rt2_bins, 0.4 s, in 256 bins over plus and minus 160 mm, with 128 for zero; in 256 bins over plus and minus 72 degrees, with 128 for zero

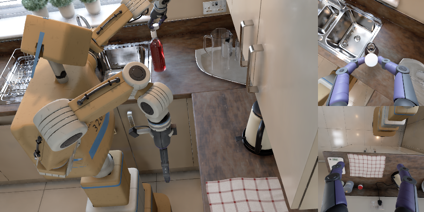R 358 -280 451, 0 0 -100, 0 100 0, 126, tips 0 -74 146, 0 74 147. L 302 643 330, -26 40 -88, 84 54 0, 26, tips 0 22 146, 0 -20 146. Camera 441 -826 1221, -10 70 -71, 99 0 -14

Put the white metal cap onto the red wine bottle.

0 128 128 128 128 128 128 0 128 128 128 128 128 128 114 149 124 128 128 128 233 128 128 128 128 128 128
